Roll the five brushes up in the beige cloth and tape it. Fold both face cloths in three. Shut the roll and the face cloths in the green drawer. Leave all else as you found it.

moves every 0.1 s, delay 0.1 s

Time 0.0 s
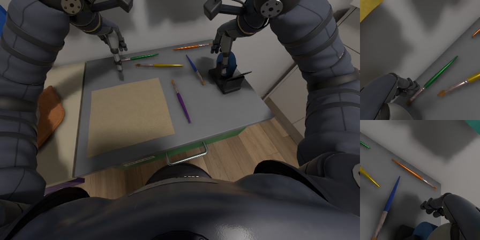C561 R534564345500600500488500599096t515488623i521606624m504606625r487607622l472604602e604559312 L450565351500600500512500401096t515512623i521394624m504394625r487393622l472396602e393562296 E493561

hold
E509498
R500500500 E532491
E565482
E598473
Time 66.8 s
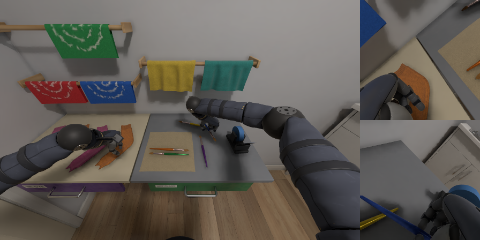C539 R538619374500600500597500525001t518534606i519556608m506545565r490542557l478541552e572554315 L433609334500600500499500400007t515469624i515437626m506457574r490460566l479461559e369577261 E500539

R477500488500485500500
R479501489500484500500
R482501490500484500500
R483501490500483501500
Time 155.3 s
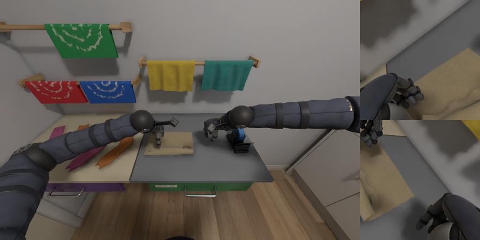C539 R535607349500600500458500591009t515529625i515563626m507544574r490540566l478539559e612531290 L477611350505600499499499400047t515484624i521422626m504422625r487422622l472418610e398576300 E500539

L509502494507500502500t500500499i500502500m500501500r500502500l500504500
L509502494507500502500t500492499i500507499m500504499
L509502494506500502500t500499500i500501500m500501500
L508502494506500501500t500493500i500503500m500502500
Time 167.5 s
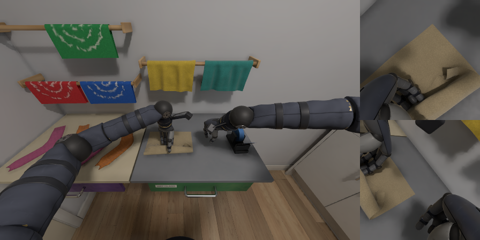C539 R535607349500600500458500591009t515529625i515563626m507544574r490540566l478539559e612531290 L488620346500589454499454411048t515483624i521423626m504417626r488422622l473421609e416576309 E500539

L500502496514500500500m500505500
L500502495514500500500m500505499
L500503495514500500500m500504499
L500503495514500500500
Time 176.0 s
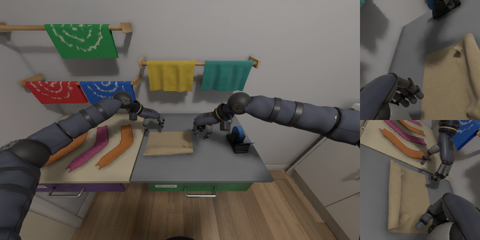C539 R524599345500600501412500547009t515529625i515563626m507544574r490540566l478539559e614548293 L466610369500600500410500456058t515490624i521417626m504417625r488416622l472414609e395570299 E500539

R500500500499500500500
hold
hold
hold
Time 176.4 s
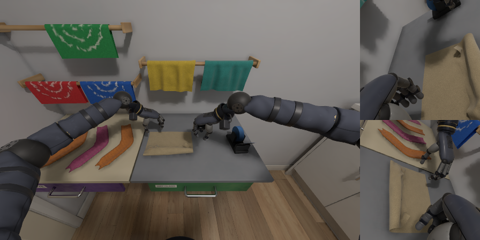C539 R524599345500600500412500548009t515529625i515563626m507544574r490540566l478539559e614548293 L466610369500600500410500456058t515490624i521417626m504417625r488416622l472414609e395570299 E500539

Lt500502500i499497500m500502499
Lt500508501i498490501m500517492r500509498l501504501
Lt500515500i496484500m501533475r501532484l503526497
Lt500518498i495484498m502533459r502542459l506545478
Lt500514498i496488497m502520461r502529452l505540457
Lr501510467l502518457
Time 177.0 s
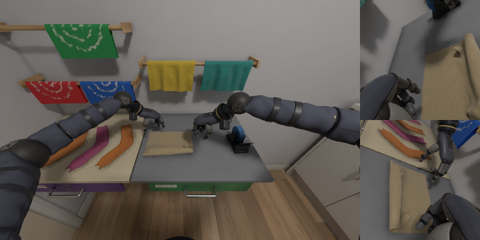C539 R524599345500600500412500548009t515529625i515563626m507544574r490540566l478539559e614548293 L466610369500600500410500456066t515507624i516399625m505453590r489457591l478453596e395570299 E500539

Ll500501475
Lm500500497l501499493
Lm500500498r500500498l501500498
R499500501t501494500i500507500 Lt500489501i500513502r500500497l501500498
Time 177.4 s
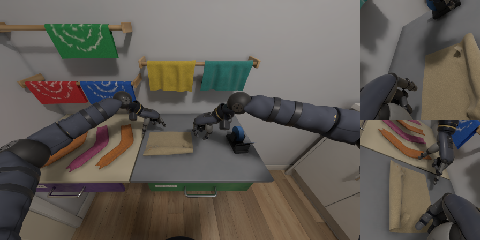C539 R524599345500600500412500548009t515529625i515563626m507544574r490540566l478539559e614548293 L466610369500600500410500456072t515512623i515394624m506456575r490460570l479461562e395570299 E500539

R498501504500498500500t501486500i500515500 L500500501500501500500i500518502
R495504508500496500500t500481500i500520500 L500501502500503500500t500486501i500515501
R492507513500494500500 L500503504500506500500t500488500i500509500r500500499
R490508517501493501500 L500504505500507499500t500494500
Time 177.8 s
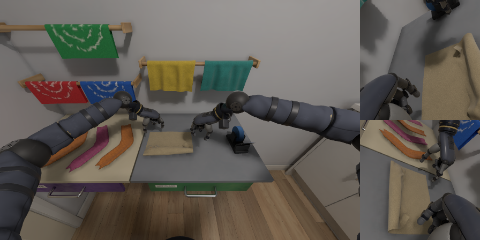C539 R523600347500600500410500544033t515514625i515581626m507544574r490540566l478539559e611549296 L466611370500600500409500459049t515498625i515412626m506456574r490460567l479461560e396570300 E500539

R490509519501492501500 L500503505500508499500t500495500
R490509520500492500500 L500502505500508500500t500496500i500504500m500500499r500500499l500500499
R489509520500492500500 L500503505500508500500t500498500i500501500m500501500l500500499
R489509520501491500500e479508514 L500503505501507500500t500498500i500503500m500500499
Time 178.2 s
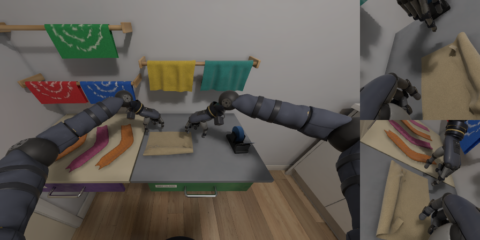C539 R518604355500600500406500533040t515509625i515585626m507544574r490540566l478539559e603554302 L466612372501600500405501470039t515491624i515417626m506456574r490460566l479461559e400572303 E500539

R489509519501491500500e478506512 L500504505500508500500t499500500i500499500m500500501l500500501
R489509519500492500500 L499503505500508500500t499500500
R490509520500492500500 L500503505500508500500t500501500i500498500
R490509520500492501500 L500503505500507500500t501500500
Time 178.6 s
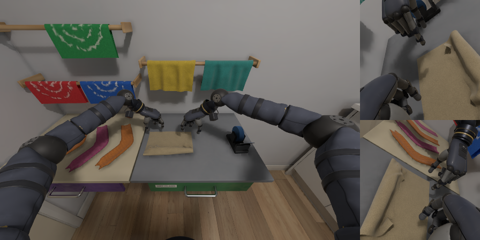C539 R513608364500600500402500520040t515509625i515585626m507544574r490540566l478539559e593557308 L466613374501600500402501481039t514491624i515416626m506457575r490460566l478461560e404572305 E500539

R490509518501492501500 L501503505500507499500
R491509516501493500500 L500503504500506499500
R492509512501495500500 L500505503500505500500
R494509509500497500500 L500506503500504501500
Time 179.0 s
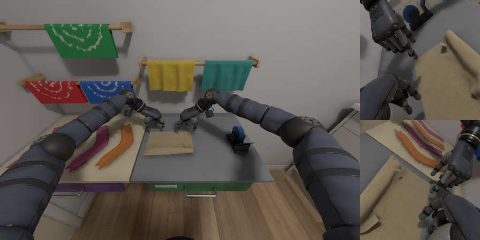C539 R510612371499600500401499510040t515509625i515585626m507544574r490540566l478539559e585561311 L467615376502600500401502490040t515491624i515416626m506457575r490460566l478461560e407572307 E500539

R496509507500497500500 L501506502501504500500
R497510507500497500500 L501506502501503500500
R496510507501497500500 L501507502500502500500
R496509506 L501506502500503500500
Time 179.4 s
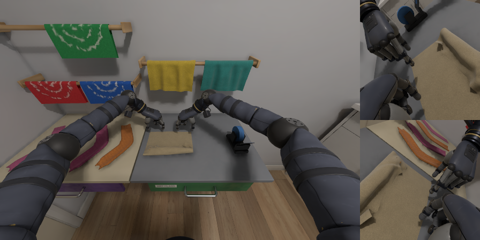C539 R507616375499600500400499504040t515509625i515585626m507544574r490540566l478539559e577564313 L467618378502600501400502496040t515491624i515416626m506457575r490460566l478461560e411573308 E500539

R497509506500498500500 L501506502500503500500
R497508505500498500500 L501505501500502500500
R497505504500498500500 L501504501
R499502502 L500502501500501500500
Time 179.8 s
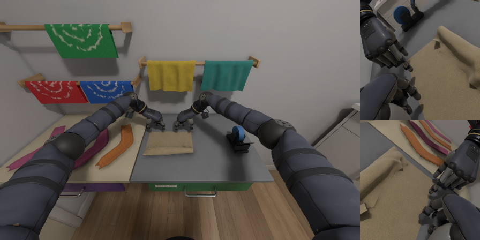C539 R506620377498600500400498501040t515509625i515585626m507544574r490540566l478539559e572566314 L467620378502600500400502500040t515491624i515416626m506457575r490460566l478461560e413574309 E500539

hold
hold
R500500500
hold
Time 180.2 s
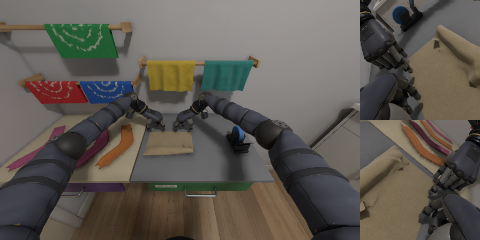C539 R506620378499600500400499501040t515509625i515585626m507544574r490540566l478539559e572566314 L467621379502600500400502501040t515491624i515416626m506457575r490460566l478461560e414574309 E500539

R500501500
R500502500 L500502500
R500503500 L500504500
R500505500 L500505499e499499500
R500506500 L499506500
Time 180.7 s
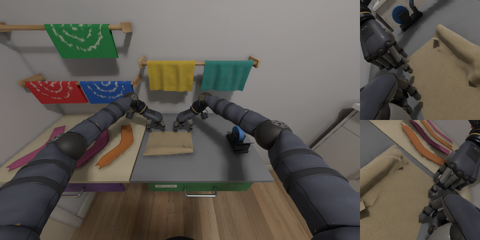C539 R506622378499600500400499501040t515509625i515585626m507544574r490540566l478539559e571567314 L467622379502600500400502501040t515491624i515416626m506457575r490460566l478461560e414574309 E500539

R500507500500500501500 L499506500
R501506500 L500506499
R501504501 L500504500
R500502501 L500502500
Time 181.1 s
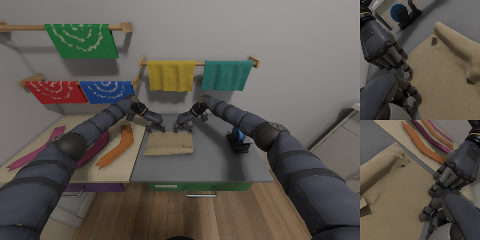C539 R506624378498600500400498501040t515509625i515585626m507544574r490540566l478539559e571569314 L467624378502600500400502501039t515491624i515416626m506457575r490460566l478461560e414575309 E500539

hold
hold
Rt500502500i500498500 Lt500497500i500503500
Rt500511500i500489500 Lt500489500i500511500
